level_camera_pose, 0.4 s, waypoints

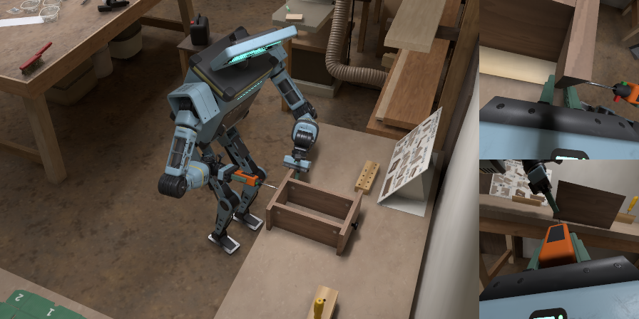R -46 1524 1523, 89 -2 -46, -43 -41 -81, 42. L 150 1494 1442, -28 79 -55, -89 0 46, 18. Base. Camera 2312, -3 68 73, 100 5 0
R489881631589498454457459419042 L538874611472579445411500546018 B500500500

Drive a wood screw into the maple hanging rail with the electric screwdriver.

R489881631589498454457459419032 L538873611473579445411501545000
